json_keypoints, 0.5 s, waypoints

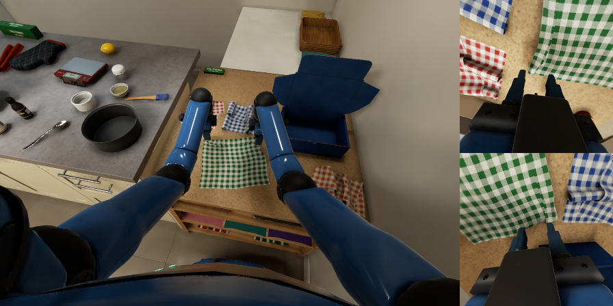R 664 -48 81, 9 0 -100, 99 12 9, 40. L 670 177 73, 10 1 -99, -99 -9 -10, 40. Base. Head 7 56. Camera 101 8 784, 55 7 -83, 12 -99 0
{"right": {"points": [652.9, -48.9, 200.5, 634.7, -51.9, 78.2, 694.0, -44.7, 83.9]}, "left": {"points": [657.8, 176.5, 192.0, 640.2, 174.5, 69.5, 700.2, 179.7, 75.8]}, "base": [0.0, 0.0, 0.000], "head": [0.120, 0.979]}

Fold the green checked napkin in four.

{"right": {"points": [548.9, -67.6, 190.9, 519.9, -72.4, 70.7, 579.2, -63.7, 71.0]}, "left": {"points": [531.8, 181.9, 191.5, 501.8, 180.1, 71.5, 562.2, 183.4, 71.6]}}
